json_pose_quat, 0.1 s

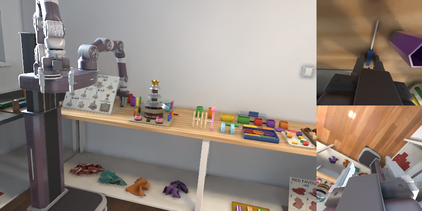R 276 -407 1137, 0 0 -100, -71 -70 0, 94. L 127 598 816, -1 -1 -100, 99 -16 0, 30. Base. Camera 896 -1207 1337, -24 94 -25, 96 26 6
{"right": {"position": [0.276, -0.407, 1.137], "rotation": [0.002, -0.922, 0.388, 0.001], "gripper": 0.094}, "left": {"position": [0.127, 0.598, 0.816], "rotation": [0.003, 0.762, 0.648, -0.006], "gripper": 0.030}, "base": [0.000, 0.000, 0.000]}

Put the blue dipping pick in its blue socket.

{"left": {"position": [0.127, 0.598, 0.815], "rotation": [0.002, 0.762, 0.648, -0.005]}}
